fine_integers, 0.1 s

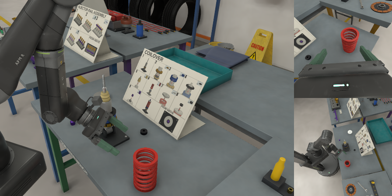R 309 -328 158, 16 -79 -60, -98 -19 -1, 110. Base. Camera -267 -629 724, 80 29 -52, 35 -94 2
30910,-32829,15828,18431,-15271,9309,10958,0,0,0

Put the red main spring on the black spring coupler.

29172,-35505,13489,17658,-15885,8790,10958,-11,-15,2
